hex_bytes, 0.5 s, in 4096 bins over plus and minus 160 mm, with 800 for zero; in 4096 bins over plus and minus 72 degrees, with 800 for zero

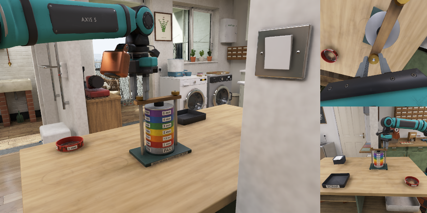R -67 122 661, 0 100 0, 92 0 -40, 29. Base. Camera 342, -1 23 97, 100 2 0

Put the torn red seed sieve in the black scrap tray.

7FF7FF7EC7FA7FD7E49A3800800800
